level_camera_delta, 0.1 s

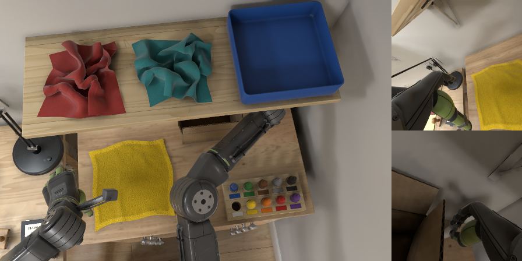R 201 969 461, -2 99 17, 24 -16 96, 9, tips 15 33 124, 24 56 125, 6 57 125, -10 42 57, -22 41 52. L -282 867 129, 0 100 0, 50 0 -87, 96, tips 15 12 123, 21 -106 124, 4 -106 125, -13 -107 122, -28 -104 102. Base. Camera 1044, 1 95 32, 100 -1 0

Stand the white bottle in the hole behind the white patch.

R504498471500496499491t501513496i498493498m500493497r500500499l500501499 L500500500 B500500500
